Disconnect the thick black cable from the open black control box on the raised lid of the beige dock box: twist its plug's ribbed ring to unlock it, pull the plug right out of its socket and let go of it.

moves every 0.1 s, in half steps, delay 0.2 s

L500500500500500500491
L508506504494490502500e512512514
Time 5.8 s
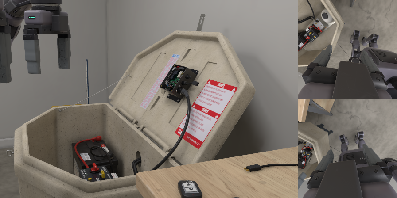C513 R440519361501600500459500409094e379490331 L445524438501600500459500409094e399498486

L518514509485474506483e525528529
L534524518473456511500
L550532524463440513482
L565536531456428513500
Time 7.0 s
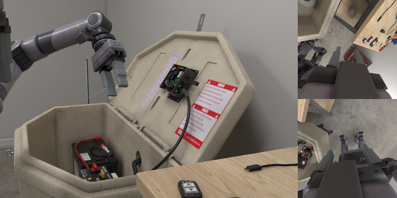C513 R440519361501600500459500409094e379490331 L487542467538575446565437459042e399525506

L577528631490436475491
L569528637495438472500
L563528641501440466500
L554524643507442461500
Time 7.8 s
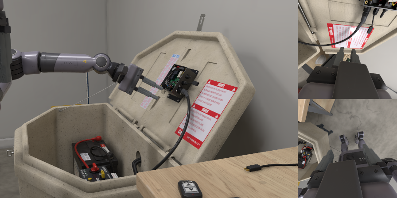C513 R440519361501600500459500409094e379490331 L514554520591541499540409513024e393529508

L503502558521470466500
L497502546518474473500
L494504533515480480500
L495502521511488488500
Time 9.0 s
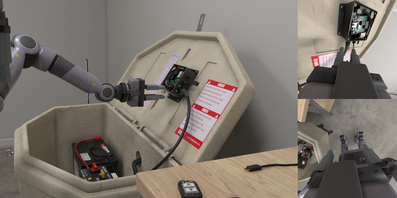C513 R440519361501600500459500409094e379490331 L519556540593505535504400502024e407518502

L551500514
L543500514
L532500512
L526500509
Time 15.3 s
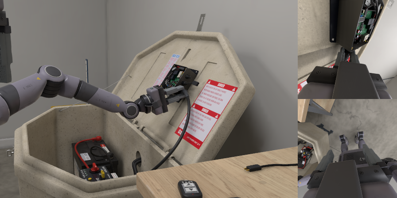C513 R440519361501600500459500409094e379490331 L537556546590471534473404490020e424544506

L500498500513500467500
L500498500511500473500
L500498500506500481510
L500500500503500491505
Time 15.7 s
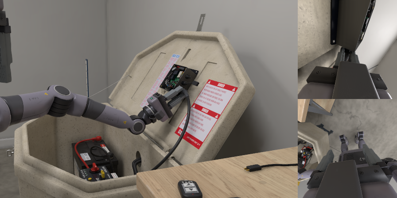C513 R440519361501600500459500409094e379490331 L536556546577443529447418480020e433564503

hold
L500500500
hold
hold
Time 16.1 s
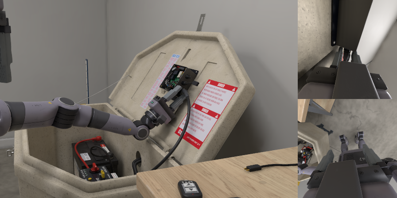C513 R440519361501600500459500409094e379490331 L536556546573438528442422478028e435567501

L500500500498500501500
L501500502495500513500
L501500502490500528500
L500500500486500536500
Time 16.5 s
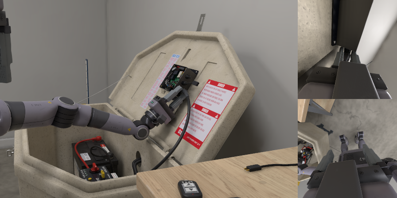C513 R440519361501600500459500409094e379490331 L536556546574439528443421479025e434567501

L500502500486498536500
L501502502486498536500
L500500500486500536500
L500500500486500536500
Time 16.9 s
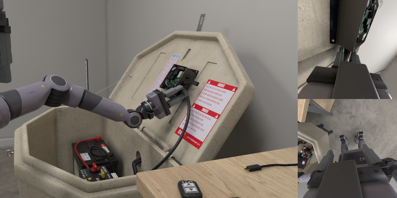C513 R440519361501600500459500409094e379490331 L536556546587463533465407487025e427550506

L501502502489500537500e477454499
L501502502488500535500
L500500500487500533500
L501498497492500520500
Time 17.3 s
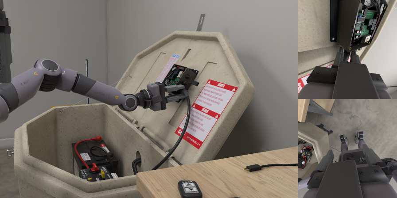C513 R440519361501600500459500409094e379490331 L537556546593494536494400498025e421535506

L501500497497500507500
L500502500
hold
hold
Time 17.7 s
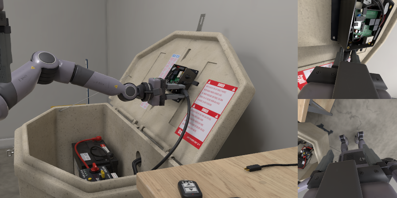C513 R440519361501600500459500409094e379490331 L537556546593504536503400502025e421531504

hold
L501500502500500500475
hold
L500500500
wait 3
L500498500502500496500
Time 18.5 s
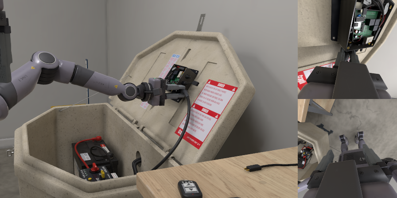C513 R440519361501600500459500409094e379490331 L537556546593504536504400502020e421531504

L500498500505500489500
L500498500508500480500
L500498500510500472500
L500498500512500468500
L500498500513502467500
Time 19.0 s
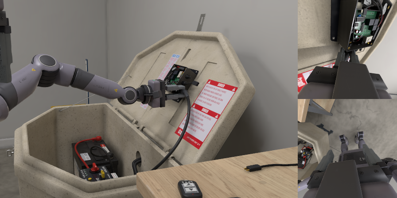C513 R440519361501600500459500409094e379490331 L537556546593495536496400499020e421535506

L500498500513502467500
L500498500512500465500
L500498500512500465500
L500498500513500467500
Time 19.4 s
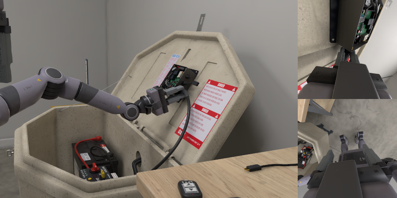C513 R440519361501600500459500409094e379490331 L536556546588465533467406488020e426549506

L500498500511500470500
L500498500509500477500
L500498500504500485500
L501498497
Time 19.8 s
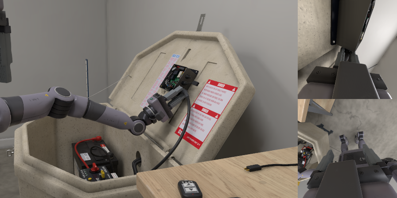C513 R440519361501600500459500409094e379490331 L536556546577443529446418480020e433564502

L503500493
L505500489
L506500484
L507500478
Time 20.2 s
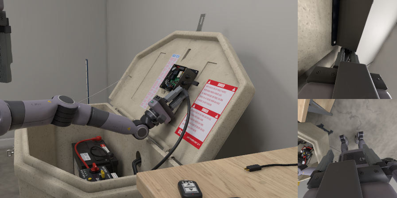C513 R440519361501600500459500409094e379490331 L536556546574439529443421479020e434566502

L510500472
L509500477
L505500487
L505500487
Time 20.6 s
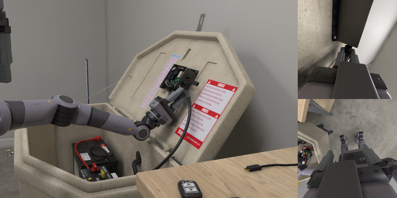C513 R440519361501600500459500409094e379490331 L537556543574439528443421479020e434565502

L503498491
L502500496
hold
hold
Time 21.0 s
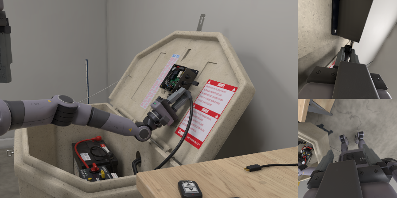C513 R440519361501600500459500409094e379490331 L538556540574439528443421479020e434565502

hold
L498500497496498508500
L495500493490496517500
L490500490484496523500
L487508487480496531500
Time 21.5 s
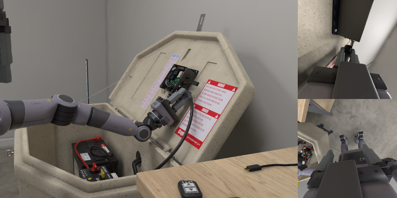C513 R440519361501600500459500409094e379490331 L538556540576442530446418480020e431560504

L481514486474496537500
L477520487472496541500
L470528489471496542500
L466536489469498540500
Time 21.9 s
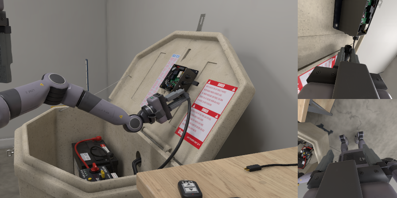C513 R440519361501600500459500409094e379490331 L536558537585464539464407491020e425546506

L464542490468498539500
L464544493467498540500
L463550496467500540500
L462554497467502540500
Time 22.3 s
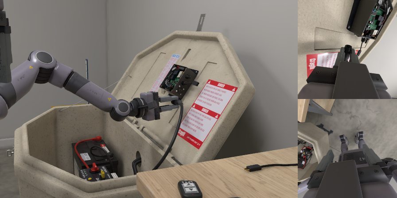C513 R440519361501600500459500409094e379490331 L529565534590500544494401513020e417529505

L463560499468502539500
L466560499467502537500
L472558502469504533500
L478552503471504529500
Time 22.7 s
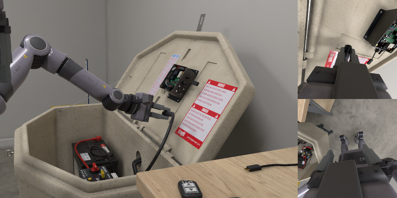C513 R440519361501600500459500409094e379490331 L520579533583541537526412539020e416516498

L483550504475504527500
L488544503479504522500
L492536503484504518500
L492528503487502513500
